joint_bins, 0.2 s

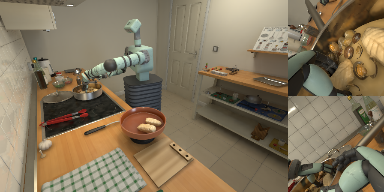R joints 12 38 -38 122 -11 -29 146, 445 -61 1003, 35 93 -10, 94 -35 0, 46, tips 13 10 104, 18 69 105, 3 69 105. L joints 84 39 -94 78 109 -33 -23, 562 42 925, 20 5 -98, -24 97 0, 48, tips 13 -9 105, 18 -70 106, 4 -70 106. Torso joints 305. Base. Camera 460 1313 1437, -32 -84 -44, -93 36 -1

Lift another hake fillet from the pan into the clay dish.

128 128 128 128 128 128 128 146 128 128 128 128 128 128 128 128 128 128 128 127 129 127 129 129 154 128 128 128 128 128 128 128 128 128 128 128 128 128
